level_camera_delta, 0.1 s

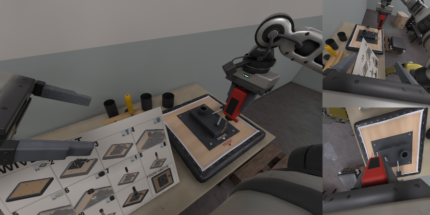R 249 265 320, 1 100 0, -50 0 86, 42. L -134 159 148, 74 58 34, 42 0 -91, 110. Base. Head -29 41. Camera 1266, 0 66 75, 100 0 0

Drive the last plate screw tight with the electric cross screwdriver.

R469504483500502501490 L500500500 B500500500 E499500
